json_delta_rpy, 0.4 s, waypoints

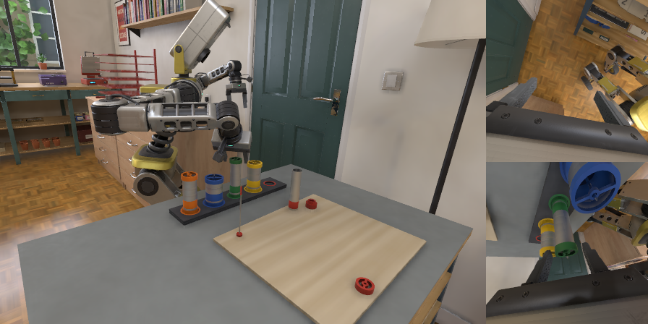R 229 -361 148, 18 62 -76, -96 28 0, 58. L 299 295 227, 11 -13 -98, -74 -68 0, 110. Base. Camera 145 -1204 427, 12 94 -32, 99 -11 4

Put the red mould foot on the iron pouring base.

{"right": {"position": {"x": 2.0, "y": -0.9, "z": 24.9}, "rotation": {"roll": -0.4, "pitch": 0.2, "yaw": -0.2}}, "left": {"position": {"x": 0.1, "y": -0.1, "z": -0.3}}}
